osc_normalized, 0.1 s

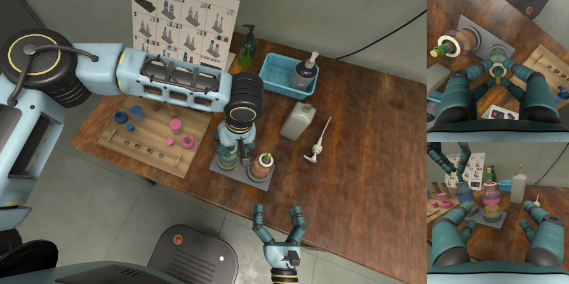R 335 -179 121, 94 33 -7, 33 -94 -1, 81, tips 18 -49 131, 19 49 131, -19 49 131, -19 -49 131. L 439 -13 187, 0 0 -100, -49 87 0, 15, tips 19 16 131, 19 -16 131, -19 -12 130, -19 13 130. Base. Camera 211 -41 711, 39 14 -91, 36 -93 1

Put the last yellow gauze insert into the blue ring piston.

[0.061, 0.057, -0.054, -0.008, 0.011, -0.001, -0.46, 0.000, 0.000, 0.000, 0.000, 0.000, 0.000, 0.000, 0.000, 0.000, 0.000, 0.000, 0.000, 0.000, 0.000, 0.000, 0.000, 0.000, 0.000, 0.68, 0.000, 0.000, 0.000, 0.000, 0.000, 0.000, 0.000, -0.008, 0.004, 0.000, 0.009, 0.006, 0.000, 0.000, 0.000]
